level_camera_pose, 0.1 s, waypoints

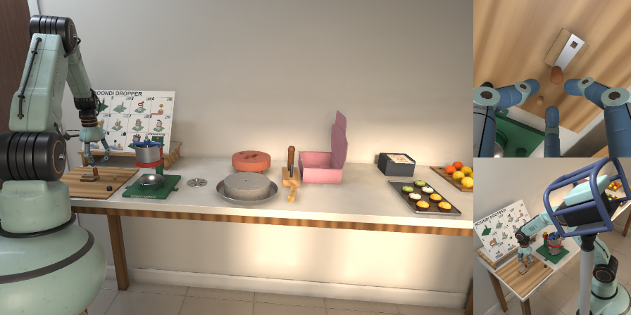R -580 431 1203, 1 100 -1, 9 0 100, 34, tips 0 -25 146, 21 12 146, -22 13 146. Base. Camera 525, 0 33 95, 100 0 0
R355608551501600499509500600034t500500500i500500500m500500500 B500500500

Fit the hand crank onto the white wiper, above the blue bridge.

R354609551500600500509500600034t500501501
